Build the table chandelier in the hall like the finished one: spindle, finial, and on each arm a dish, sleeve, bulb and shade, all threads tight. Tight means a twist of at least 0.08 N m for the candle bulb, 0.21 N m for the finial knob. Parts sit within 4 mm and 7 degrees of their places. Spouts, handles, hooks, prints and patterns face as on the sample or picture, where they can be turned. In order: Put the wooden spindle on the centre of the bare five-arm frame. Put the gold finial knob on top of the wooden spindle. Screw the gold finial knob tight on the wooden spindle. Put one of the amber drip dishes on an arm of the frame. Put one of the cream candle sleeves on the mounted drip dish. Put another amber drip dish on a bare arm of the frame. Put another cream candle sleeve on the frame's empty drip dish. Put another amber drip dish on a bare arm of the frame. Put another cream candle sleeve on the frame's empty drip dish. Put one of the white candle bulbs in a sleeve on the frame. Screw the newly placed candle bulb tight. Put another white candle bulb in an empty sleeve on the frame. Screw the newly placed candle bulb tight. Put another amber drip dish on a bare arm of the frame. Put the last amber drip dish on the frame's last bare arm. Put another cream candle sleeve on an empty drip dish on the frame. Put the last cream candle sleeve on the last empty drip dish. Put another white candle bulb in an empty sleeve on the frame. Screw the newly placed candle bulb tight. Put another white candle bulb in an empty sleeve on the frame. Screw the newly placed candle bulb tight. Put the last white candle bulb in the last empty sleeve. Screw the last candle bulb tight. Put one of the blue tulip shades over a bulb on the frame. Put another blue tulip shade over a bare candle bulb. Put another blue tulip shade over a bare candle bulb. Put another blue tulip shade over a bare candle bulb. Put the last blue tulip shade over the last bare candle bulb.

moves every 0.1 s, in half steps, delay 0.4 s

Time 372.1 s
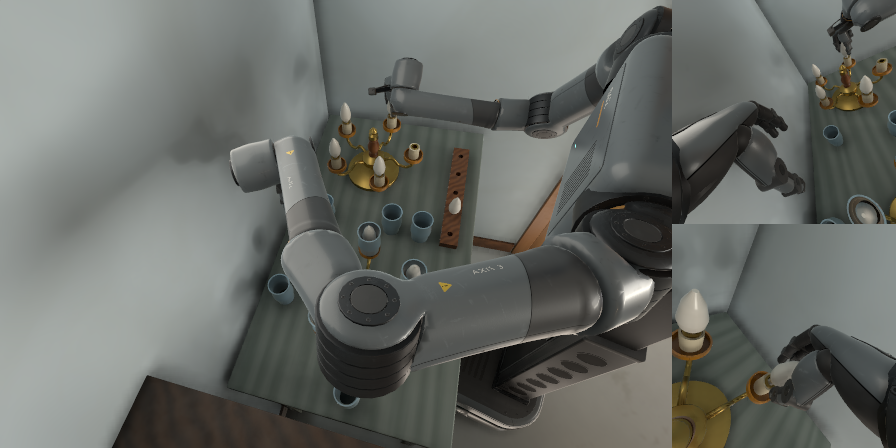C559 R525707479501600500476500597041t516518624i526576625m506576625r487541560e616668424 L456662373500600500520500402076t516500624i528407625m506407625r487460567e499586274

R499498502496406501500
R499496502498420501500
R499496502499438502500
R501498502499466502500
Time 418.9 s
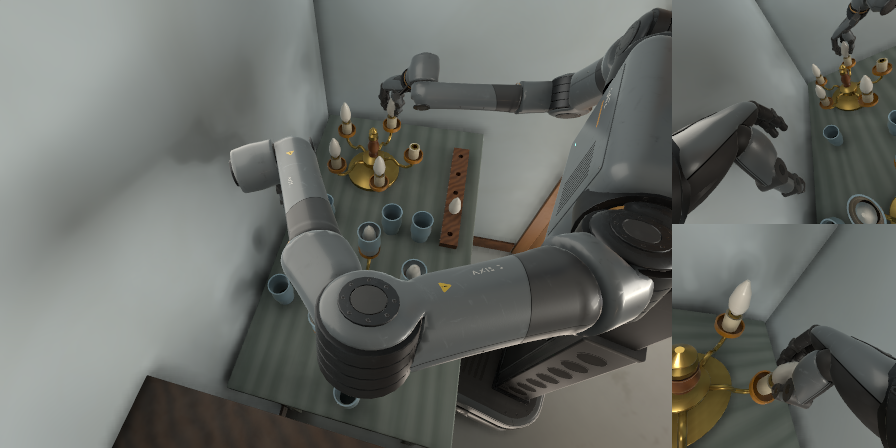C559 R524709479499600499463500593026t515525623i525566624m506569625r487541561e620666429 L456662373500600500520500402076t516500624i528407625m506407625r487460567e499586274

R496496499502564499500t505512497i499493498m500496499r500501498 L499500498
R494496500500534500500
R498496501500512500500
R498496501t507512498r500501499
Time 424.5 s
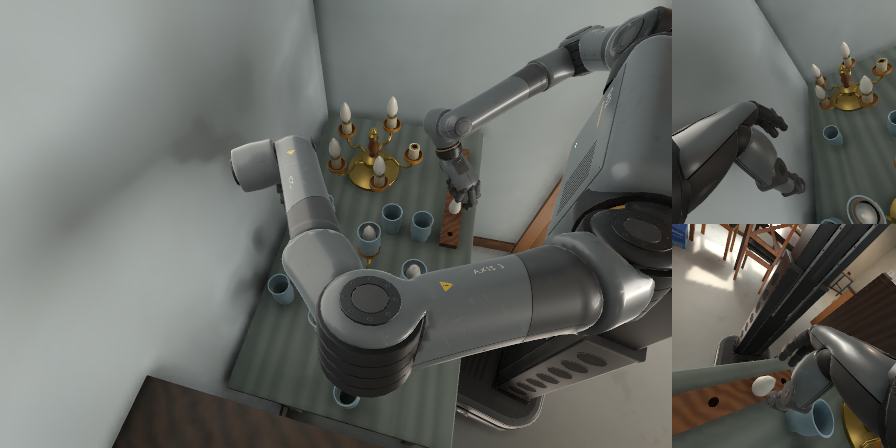C559 R566721404500600500553500415051t516513623i527580625m506581624r487540566e630647449 L456662373500600500520500402076t516500624i528407625m506407625r487460567e499586274

R499552502
R501558502
R500548500
R500534500
R500520500502500499500
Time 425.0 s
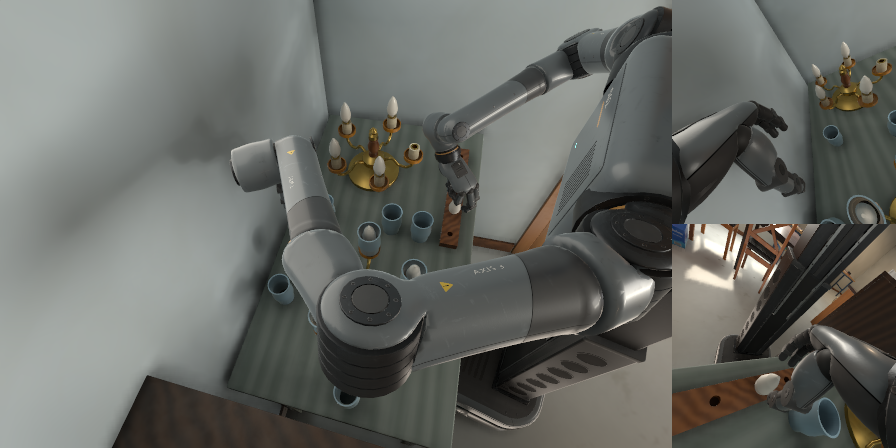C559 R566727404500600500552500415051t516513623i527580625m506581624r487540566e628649447 L456661373500600500520500402076t516500624i528407625m506407625r487460567e499586274

R502512499
R500506500
hold
hold
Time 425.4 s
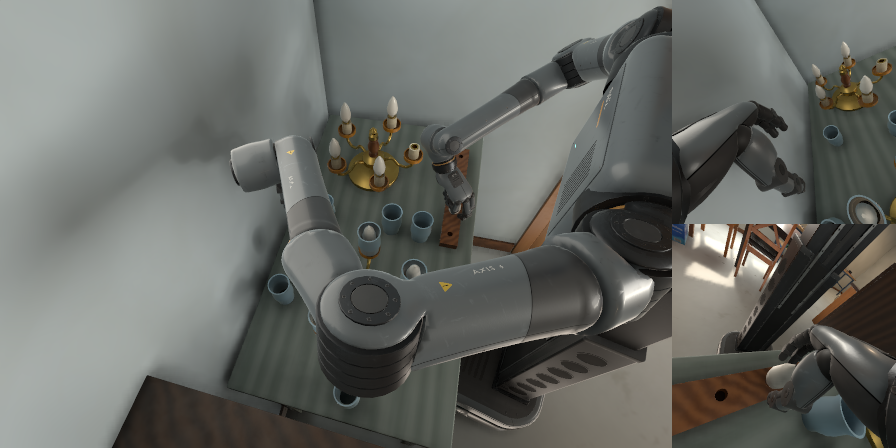C559 R566736404500600500552500415051t516513623i527580625m506581624r487540566e627652444 L456662373500600500520500402076t516500624i528407625m506407625r487460567e499586274

hold
Rt500506500i499494499m500495500
Rt500511500i499489499m500489500
Rt500512500i499488500m500488500
Rt500511500i499489500m500488500
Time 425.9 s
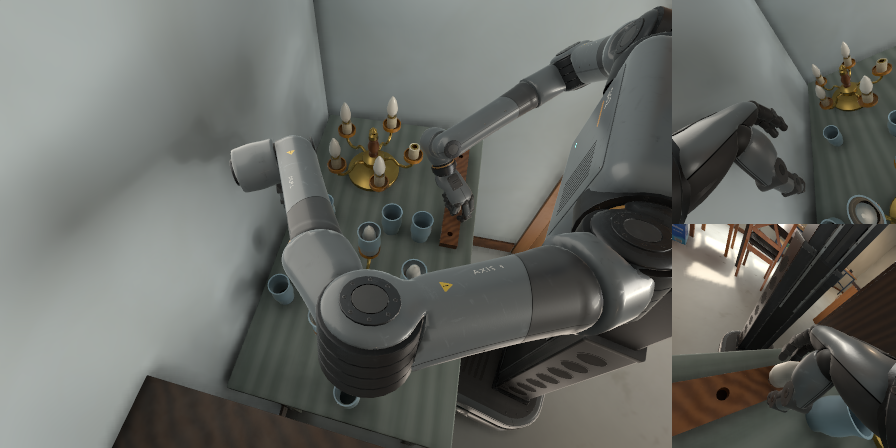C559 R566738404500600500552500415051t516513623i527580625m506581624r487540566e626653444 L456662373500600500520500402076t516500624i528407625m506407625r487460567e499586274

Rt500508500i500495500m500495500
Rt501500500i500498500m500500499
Rt502505498i500496499m500499499r500500499
Rt502511497i499494498m500496498r500500497
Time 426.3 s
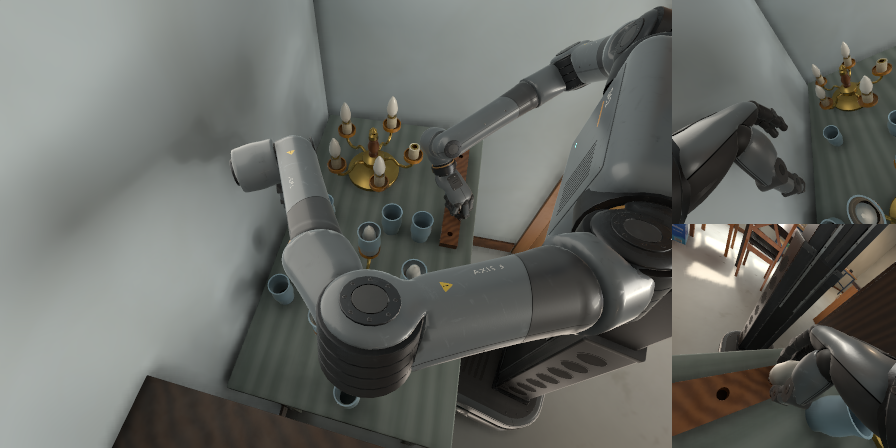C559 R566737404500600500552500415028t516523624i525568625m506567625r487540566e626653444 L456661373500600500520500402076t516500624i528407625m506407625r487460567e499586274

Rt501515496i499492497m500494498
Ri499492498r500500497
R499486502i499491498m500494499r500500497
R495462510r500500497
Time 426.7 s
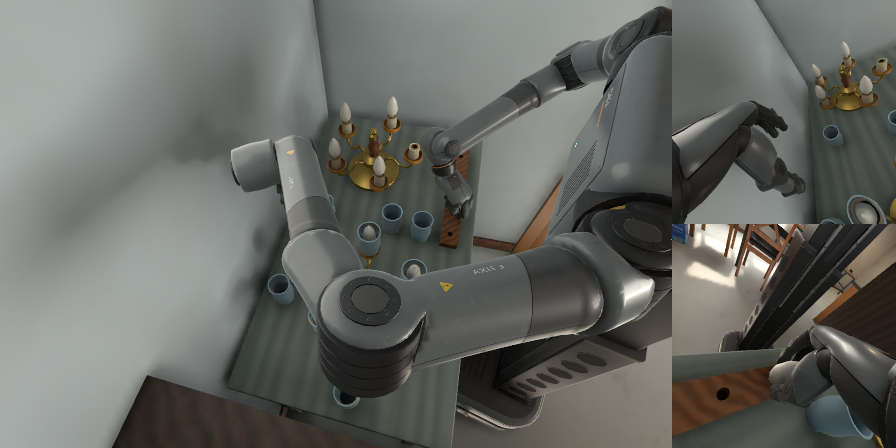C559 R566738404500600500552500415027t517524623i525568625m506567624r487540564e627653444 L456662373500600500520500402076t516500624i528407625m506407625r487460567e499586274

R481440528r500500497
R465422552
R456416569t502514497m500494498r500501497
R450414577
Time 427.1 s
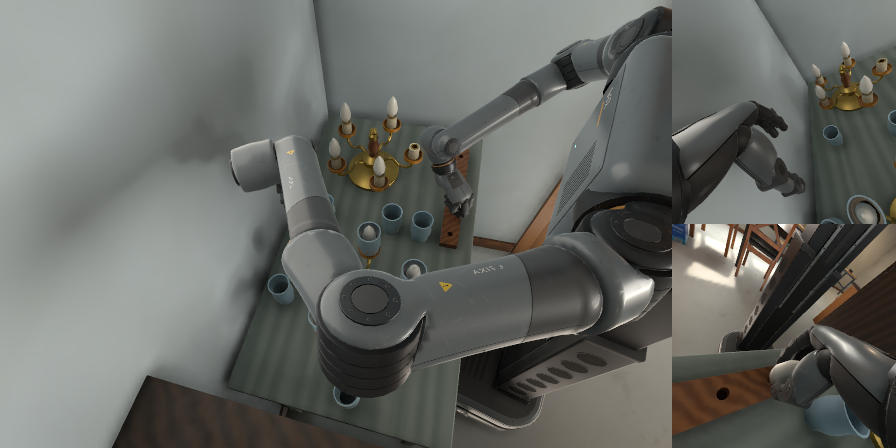C559 R565732406500600500552500415026t516525623i525568625m506566624r487540561e627651445 L456661373500600500520500402076t516500624i528407625m506407625r487460567e499586274

R448414580
R448414578r500501499
R448420580
R447434582
